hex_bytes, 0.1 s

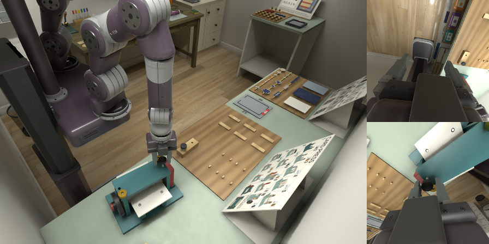R -46 651 484, 0 100 -1, -98 0 -18, 38. L -76 532 947, 0 100 0, 70 0 -71, 94. Base. Camera 1679, 3 69 72, 100 -5 0

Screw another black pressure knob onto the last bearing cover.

7FA7F97BB800800800980800800800800800800000800800800
